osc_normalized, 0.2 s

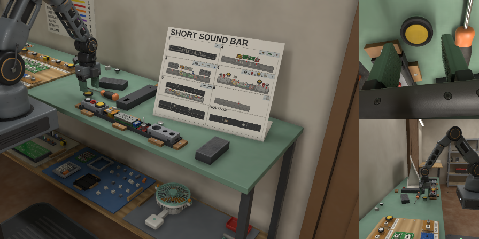R 452 42 61, -1 -1 -100, 100 2 -1, 54. Base. Camera -519 -1153 695, 72 52 -46, 60 -80 4

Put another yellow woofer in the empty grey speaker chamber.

[0.002, 0.003, -0.007, 0.000, 0.000, 0.000, -0.16, 0.000, 0.000, 0.000]
